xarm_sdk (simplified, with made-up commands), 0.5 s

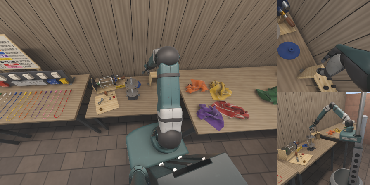R 701 -134 249, 5 -22 -97, 100 7 3, 12, tips 15 28 124, 16 66 126, 6 43 74. Camera 10 154 926, 56 -15 -82, -26 -96 0
arm.set_servo_cartesian([701.0, -134.4, 249.0, 178.1, 13.1, 93.6])
arm.set_gripper_position(107)
arm.move_thumb(15.4, 27.7, 124.2)
arm.move_index(15.6, 66.3, 125.6)
arm.move_middle(6.2, 43.3, 74.1)

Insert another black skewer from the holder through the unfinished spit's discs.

arm.set_servo_cartesian([699.1, -248.9, 220.8, 178.2, 15.9, 87.1])
arm.set_gripper_position(103)
arm.move_thumb(15.6, 28.0, 124.2)
arm.move_index(15.5, 66.4, 125.6)
arm.move_middle(6.2, 43.3, 74.2)
